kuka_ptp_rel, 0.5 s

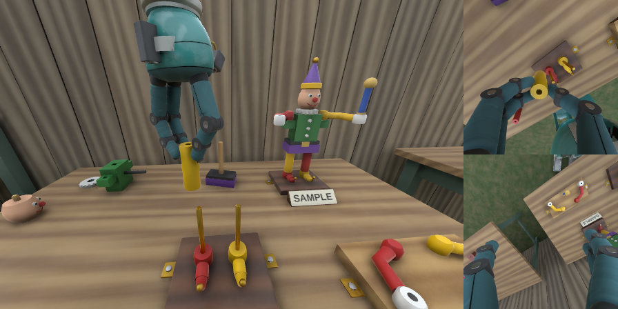R joints 120 69 -79 65 -73 113 115, 517 -339 1222, 0 0 -100, 0 100 0, 126, tips 0 -75 146, 12 74 147, -12 74 147. L joints 96 73 -74 129 -81 84 -23, 353 181 984, 0 0 -100, -18 -98 0, 16, tips 0 17 145, 12 -17 147, -12 -15 146. Torso joints 471. Base. Head 25 22. Camera 192 39 1059, 84 39 -38, 42 -91 0

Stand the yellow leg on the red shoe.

R: PTP_REL {A1 0.19, A2 0.16, A3 0.07, A4 0.18, A5 0.02, A6 0.09, A7 0.11}
L: PTP_REL {A1 2.50, A2 -3.54, A3 -0.65, A4 3.63, A5 0.49, A6 -0.43, A7 3.38}
L: GRIP(0.7)
